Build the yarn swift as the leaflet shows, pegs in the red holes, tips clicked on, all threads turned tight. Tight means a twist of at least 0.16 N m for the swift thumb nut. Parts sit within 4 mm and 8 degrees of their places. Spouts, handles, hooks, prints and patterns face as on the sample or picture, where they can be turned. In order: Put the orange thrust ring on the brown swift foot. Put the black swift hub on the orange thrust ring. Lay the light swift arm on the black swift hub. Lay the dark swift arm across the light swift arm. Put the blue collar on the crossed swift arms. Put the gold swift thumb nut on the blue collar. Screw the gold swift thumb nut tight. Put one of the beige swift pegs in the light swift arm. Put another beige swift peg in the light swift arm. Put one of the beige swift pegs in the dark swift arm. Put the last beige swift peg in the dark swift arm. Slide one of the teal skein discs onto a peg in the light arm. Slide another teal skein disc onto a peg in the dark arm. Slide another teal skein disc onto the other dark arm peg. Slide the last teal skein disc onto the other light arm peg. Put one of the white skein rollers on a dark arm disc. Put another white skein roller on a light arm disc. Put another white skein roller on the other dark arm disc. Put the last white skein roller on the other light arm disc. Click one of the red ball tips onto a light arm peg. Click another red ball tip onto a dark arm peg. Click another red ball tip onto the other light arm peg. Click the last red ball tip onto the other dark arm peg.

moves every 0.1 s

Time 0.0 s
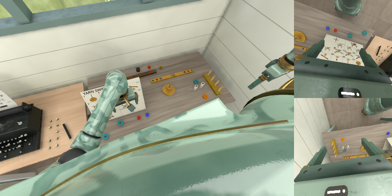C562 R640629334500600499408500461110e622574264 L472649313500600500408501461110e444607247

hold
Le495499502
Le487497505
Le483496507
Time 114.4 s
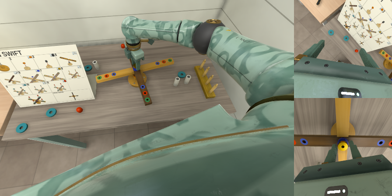C562 R484631367500600500561500420039e546562331 L373582284466587536573500568110e366542197

R500500500501446500500
R500500500501446500500
R501499499501447500500
R500499499500446500500
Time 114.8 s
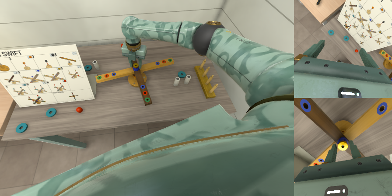C562 R484631366500600500599500488039e546563331 L373582284466587536573500568110e366542197

R500500500500446500500
R500500500501446500500
R501500500501446500500e501501499
R501499500500449500500
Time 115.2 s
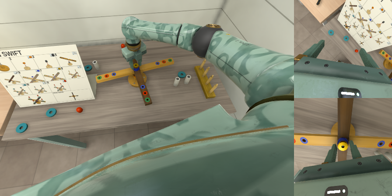C562 R484631366500600500583500555039e546565330 L373582284466587536573500568110e366542197

R500499500500468500500
R500500499500489500500
hold
R500500500500500500461
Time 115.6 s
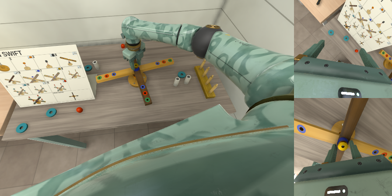C562 R484632366500600500564500577038e546565330 L373582284466587536573500568110e366542197

hold
hold
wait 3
R500500500500523500500
R500500500500545500500
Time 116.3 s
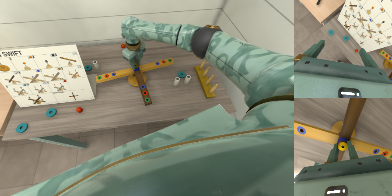C562 R484632367500600500567500574028e545565330 L373582285466587536573500568110e366542197

R500500500500554500500
R500500500500554500500
R500500499500554500500e501494502
R500500499500554500500
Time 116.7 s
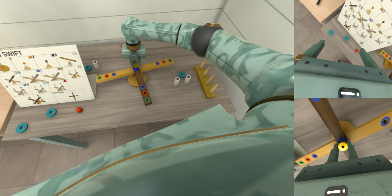C562 R484632367500600500600500494027e545563331 L373582284466587536573500568110e366542197

R500500499500553500500
R500500499500554501500
R500500499500554501500
R500500499500554501500
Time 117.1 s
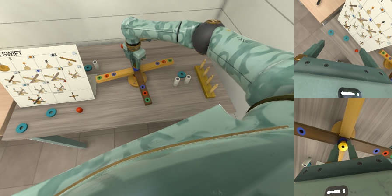C562 R484632367500600500566500425027e546562331 L373582284466587536573500568110e366542197

R500500499499555501500
R500500499499555501500e500494502
R500500499500554500500
R500500499499554500500
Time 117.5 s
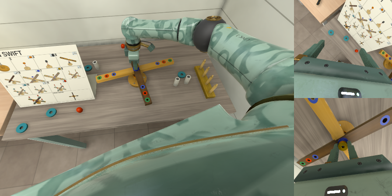C562 R484632367500600501491501400027e545560332 L373582284466587536573500568110e366542197

R500500499499554501500
R500500499500555500500
R500500499499554500500
R500499499499554501500
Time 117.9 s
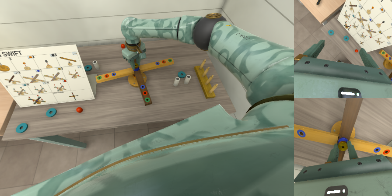C562 R484632367500600500422500437027e545558332 L373582284466587536573500568110e366542197

R500499499500554501500e499492503
R500499499500554501500
R500499499500554501500
R500499499500554501500
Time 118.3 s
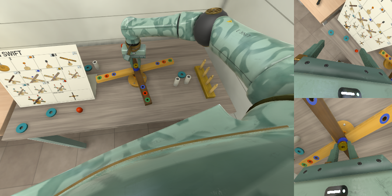C562 R484632366501600500401500513027e545555333 L373582284466587536573500568110e366542197

R500499499500554501500
R500499499500554501500
R500499499500554501500
R500499499500550501500e499492502
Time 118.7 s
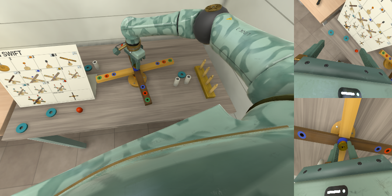C562 R484632367501600500440500580027e544554333 L373582284466587536573500568110e366542197

R500499499500532501500
hold
hold
hold
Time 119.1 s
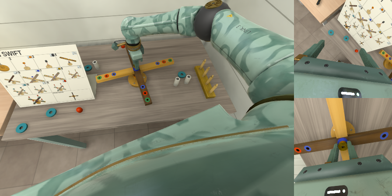C562 R484632366500600500465500594027e544552334 L373582284466587536573500568110e366542197

R500499499500500500511
hold
hold
hold
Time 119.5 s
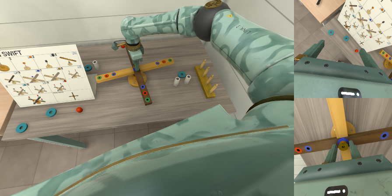C562 R484631366500600500466500594038e543552334 L373582284466587536573500568110e366542197

R500500500500487501500
R500500500500466501500
R501499500500451500500
R501499500501447500500
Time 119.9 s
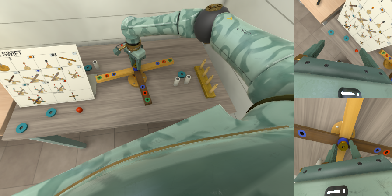C562 R484631366500600500423500564038e544554333 L373582284466587536573500568110e366542197

R500500500501447500500
R501500500501446500500
R500500499500446500500
R500499500500446499500e500502498
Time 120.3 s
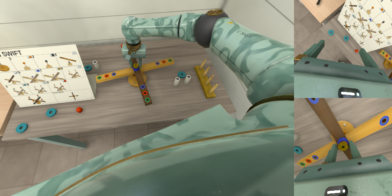C562 R484632366500600500401500489038e545557333 L373582284466587536573500568110e366542197

R500500500500446499500
R500499500501446500500
R501500499500446500500
R501500500500446500500
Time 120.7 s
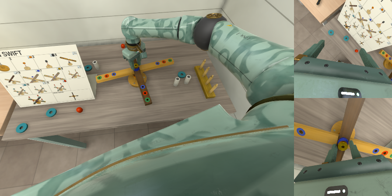C562 R484632366500600500439500421038e545558332 L373582284466587536573500568110e366542197

R500500500500446500500
R500499500501446500500e501502500
R500499499501446500500
R501500500501445500500
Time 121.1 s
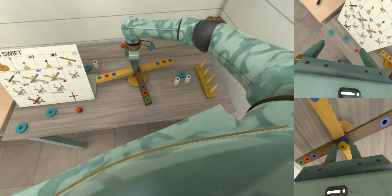C562 R484631366500600500505500400038e546560332 L373582284466587536573500568110e366542197

R501500500500446500500
R500500500500447500500
R500499499501446500500
R500500499501445500500
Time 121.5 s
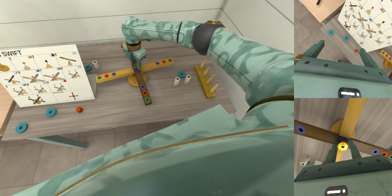C562 R484631366500600500582500442038e546562331 L373582284466587536573500568110e366542197

R500500500500445500500e499501499
R500500500500446500500
R500499500501446500500
R500499499501446500500
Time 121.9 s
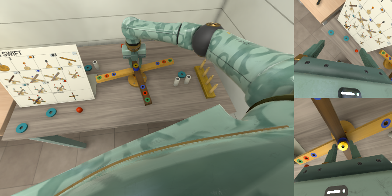C562 R484632366500600500598500519038e546564331 L373582284466587536573500568110e366542197

R501499500501445500500
R501500500500446500500
R500500500500458500462
R499500500500479500500
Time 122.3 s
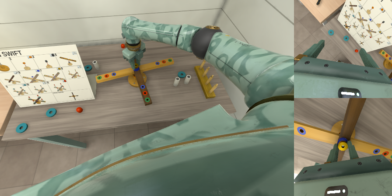C562 R484632366500600500565500576029e546565330 L373582284466587536573500568110e366542197

R500500500
hold
hold
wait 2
R500500500500523500500
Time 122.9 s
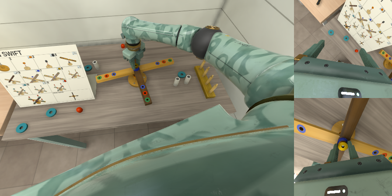C562 R484632367500600500564500577029e545565330 L373582284466587536573500568110e366542197

R500500500500545500500e500495502
R500500500500553500500
R500500500500554500500
R500500500500554500500
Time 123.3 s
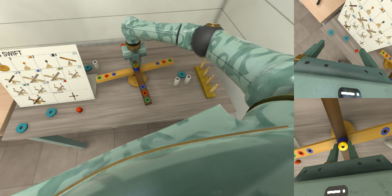C562 R484632367500600500599500516029e546564331 L373582284466587536573500568110e366542197

R500500500500554500500
R500500500500554500500
R500500500499554500500e500494501
R500500500499554501500
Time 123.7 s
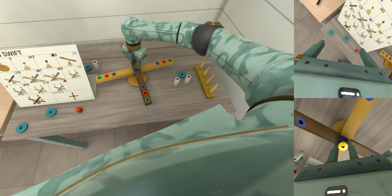C562 R484632367500600500580500440029e545562331 L373582284466587536573500568110e366542197

R500500500500554500500
R501500500500554500500
R501500499500554500500
R501500499499554500500
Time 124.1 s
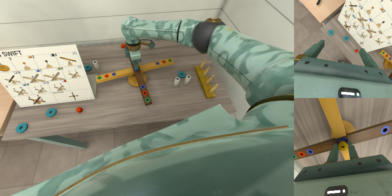C562 R484632367500600501512500401029e546561332 L373582284466587536573500568110e366542197

R500500499499555500500e499494501
R500500499500555500500
R500500499500555500500
R501500499499554501500
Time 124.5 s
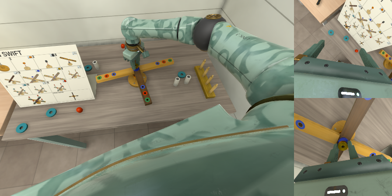C562 R484632367500600501436501423029e545559332 L373582284466587536573500568110e366542197

R501500499499554501500
R501500499499554500500e500493501
R500500499499554500500
R500500499500554501500
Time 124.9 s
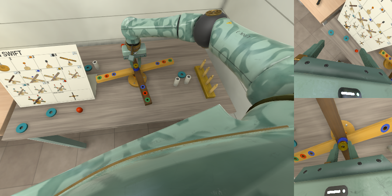C562 R484632367500600500400500492029e545556333 L373582284466587536573500568110e366542197

R500500499500554501500
R500500499499553501500
R500500499499555501500
R500500499500554500500e498492501
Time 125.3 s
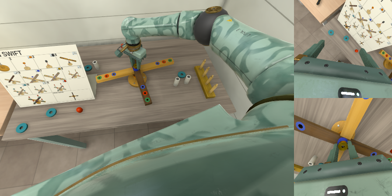C562 R484632367500600500426500567029e544555333 L373582284466587536573500568110e366542197

R500500499500550500500
R500500499500532500500
R500500499500512500500
hold
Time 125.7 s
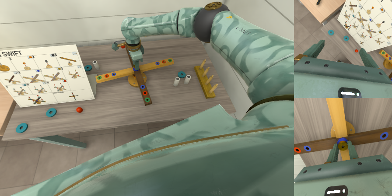C562 R484632367500600500465500594029e544553333 L373582284466587536573500568110e366542197

hold
R500500499500500500510
hold
R500499500500496500500
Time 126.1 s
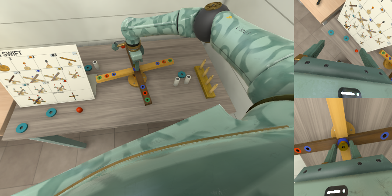C562 R484632366500600500466500594039e544553334 L373582284466587536573500568110e366542197

R500499500500477500500
R501499500500457500500
R501499500500448500500
R500499500500446500500
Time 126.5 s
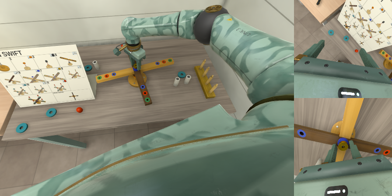C562 R484632366500600500423500564039e544555333 L373582284466587536573500568110e366542197

R501500500500447500500
R500500500500446500500e501503499
R500500500501446500500
R500500500501446500500
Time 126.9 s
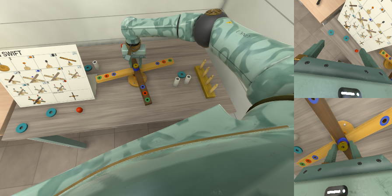C562 R484632367500600500401500489039e545557333 L373582284466587536573500568110e366542197

R501500499500446500500
R501499500500447500500
R500499500500446500500
R500500500500446500500
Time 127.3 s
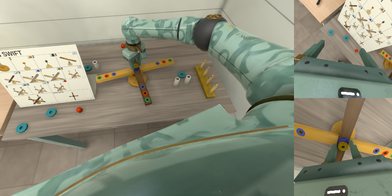C562 R484632367500600500431500427039e545559332 L373582284466587536573500568110e366542197

R500500499501446500500e500502500
R500500499501446500500
R501499500501446500500
R501499500500445500500
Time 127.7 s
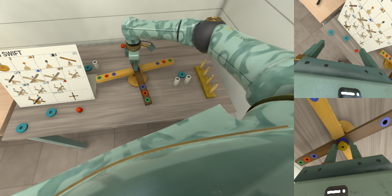C562 R484632366500600500515500401039e546561332 L373582284466587536573500568110e366542197

R500499500500446500500
R500500500501446500500
R500500500501446500500
R500500499501446500500
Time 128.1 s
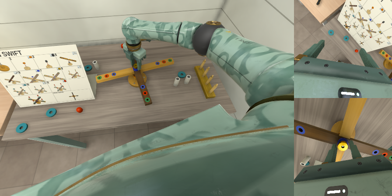C562 R484632367500600500582500442039e546563331 L373582284466587536573500568110e366542197

R500500499501446500500e500501500
R501500500500445500500
R501499500500446500500
R500499500501447500500
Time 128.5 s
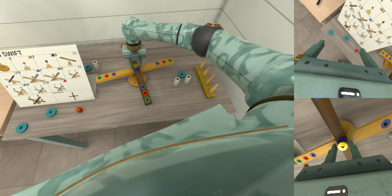C562 R484632366500600500598500519039e546564330 L373582284466587536573500568110e366542197

R500500500501446500500
R500500499500450500461
R500500500500468500500
R500500500500488500500
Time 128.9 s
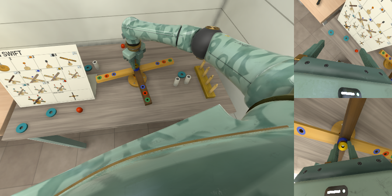C562 R484632366500600500565500576027e546566330 L373582284466587536573500568110e366542197

hold
hold
R500500500500523500500
R500500500500545500500e500495502
